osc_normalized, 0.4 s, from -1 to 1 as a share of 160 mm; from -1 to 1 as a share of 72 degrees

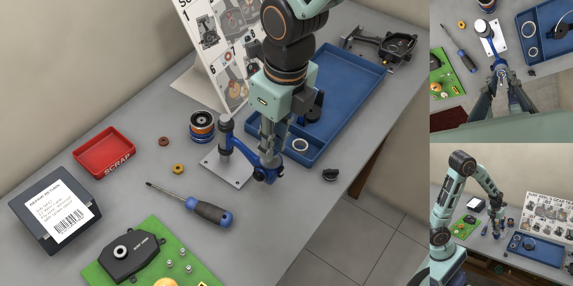R 398 -123 143, 1 0 -100, -1 -100 0, 23. Base. Camera 138 285 746, 44 -44 -78, -72 -69 -2

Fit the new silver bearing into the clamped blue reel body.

[0.003, 0.000, 0.028, -0.002, 0.004, 0.000, 0.45, 0.000, 0.000, 0.000]
